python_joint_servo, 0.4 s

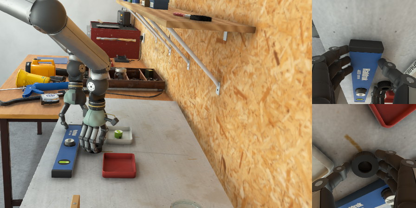R joints 71 44 -109 78 -55 -7 -92, 518 -322 762, 0 1 -100, -80 -60 -1, 54, tips 0 -35 145, 23 29 146, 0 37 147, -23 32 146. L joints 67 -5 -107 56 -53 1 -49, 486 -133 773, -9 -27 -96, 94 -35 2, 53, tips 0 37 145, 23 -35 147, 0 -34 146, -23 -29 146. Torso joints 821. Base. Camera 147 -1470 1320, 45 84 -30, 89 -45 8
right.servo_j([1.237, 0.763, -1.910, 1.365, -0.952, -0.121, -1.607])
right.gripper.move(0.054)
right.move_thumb(0.000, -0.035, 0.145)
right.move_index(0.023, 0.029, 0.146)
right.move_middle(0.000, 0.037, 0.147)
right.move_ring(-0.023, 0.032, 0.146)
left.servo_j([1.172, -0.090, -1.868, 0.982, -0.931, 0.015, -0.859])
left.gripper.move(0.053)
left.move_thumb(0.000, 0.037, 0.145)
left.move_index(0.023, -0.035, 0.147)
left.move_middle(0.000, -0.034, 0.146)
left.move_ring(-0.023, -0.029, 0.146)
torso.move(0.821)
base.move(0.000, 0.000, 0.000)

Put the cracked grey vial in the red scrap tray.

right.servo_j([1.244, 0.834, -1.818, 1.486, -1.049, -0.176, -1.255])
right.gripper.move(0.068)
right.move_thumb(0.000, -0.042, 0.145)
right.move_index(0.023, 0.040, 0.147)
right.move_middle(0.000, 0.043, 0.147)
right.move_ring(-0.023, 0.041, 0.147)
left.servo_j([1.167, -0.102, -1.872, 0.959, -0.936, 0.029, -0.864])
left.gripper.move(0.038)
left.move_thumb(0.000, 0.020, 0.142)
left.move_index(0.023, -0.024, 0.145)
left.move_middle(0.000, -0.023, 0.145)
left.move_ring(-0.023, -0.021, 0.144)
